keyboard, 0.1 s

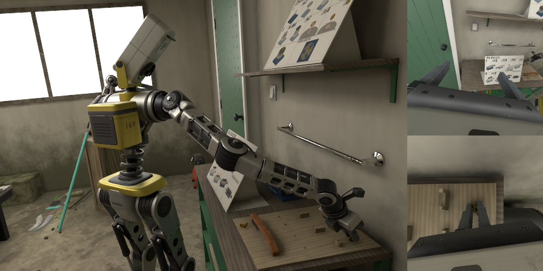R 424 524 731, 50 84 19, 36 0 -93, 13. L -322 33 1514, 95 30 1, -4 14 -99, 110. Base. Camera 552, -2 21 98, 100 9 0

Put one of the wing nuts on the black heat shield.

R> a6 r10 w5 x13
